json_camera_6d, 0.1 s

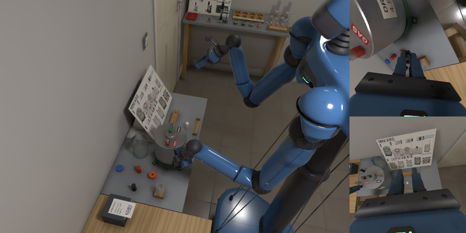R 129 -281 1492, -71 38 59, 18 -71 68, 24. L 7 237 1415, -35 44 83, 38 87 -30, 14. Base. Camera 1355, 2 -68 -73
{"right": {"position": [0.129, -0.281, 1.492], "rotation": [-0.679, -0.591, -0.435, 0.180, -0.709, 0.682], "gripper": 0.024}, "left": {"position": [0.007, 0.237, 1.415], "rotation": [0.857, -0.212, 0.469, 0.382, 0.873, -0.304], "gripper": 0.014}, "base": [0.000, 0.000, 0.000]}

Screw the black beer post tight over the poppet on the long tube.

{"right": {"position": [0.129, -0.281, 1.492], "rotation": [-0.679, -0.591, -0.435, 0.181, -0.709, 0.681], "gripper": 0.024}, "left": {"position": [0.003, 0.182, 1.386], "rotation": [0.721, -0.409, 0.559, 0.513, 0.857, -0.035], "gripper": 0.000}, "base": [0.000, 0.000, 0.000]}
